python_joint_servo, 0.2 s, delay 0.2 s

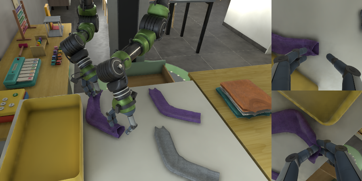R joints 3 -12 115 36 -74 125, 459 -169 832, 6 6 -100, -64 -77 -9, 0, tips 0 -2 140, 12 7 144, -12 7 144. L joints -31 32 59 -37 -82 -93, 646 -42 830, 5 -11 -99, 61 79 -6, 52, tips 0 35 146, 12 -34 147, -12 -34 147. Torso joints 644. Base. Camera 1128 -34 1416, -76 7 -64, 5 100 4
right.servo_j([0.053, -0.201, 2.000, 0.627, -1.300, 2.189])
right.gripper.move(0.000)
right.move_thumb(0.000, -0.002, 0.140)
right.move_index(0.012, 0.007, 0.144)
right.move_middle(-0.012, 0.007, 0.144)
left.servo_j([-0.535, 0.565, 1.036, -0.639, -1.429, -1.618])
left.gripper.move(0.052)
left.move_thumb(0.000, 0.035, 0.146)
left.move_index(0.012, -0.034, 0.147)
left.move_middle(-0.012, -0.034, 0.147)
torso.move(0.644)
base.move(0.000, 0.000, 0.000)

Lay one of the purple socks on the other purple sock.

right.move_thumb(0.000, 0.017, 0.128)
right.move_index(0.012, -0.012, 0.134)
right.move_middle(-0.012, -0.013, 0.134)
left.servo_j([-0.554, 0.560, 1.013, -0.665, -1.428, -1.565])
left.move_middle(-0.012, -0.035, 0.147)
